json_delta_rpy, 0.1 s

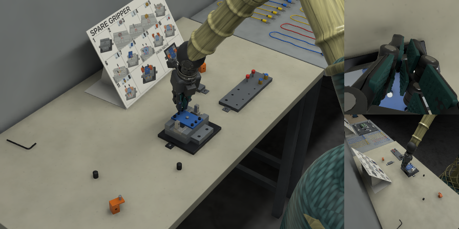R 788 -330 86, 27 -12 -96, -43 -90 -1, 8. Base. Camera -110 747 1164, 51 -59 -63, -75 -66 0

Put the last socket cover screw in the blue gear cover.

{"arm": {"position": {"x": -0.3, "y": -0.6, "z": 0.0}, "rotation": {"roll": 0.0, "pitch": -0.1, "yaw": -0.6}, "grip": 0.20}}
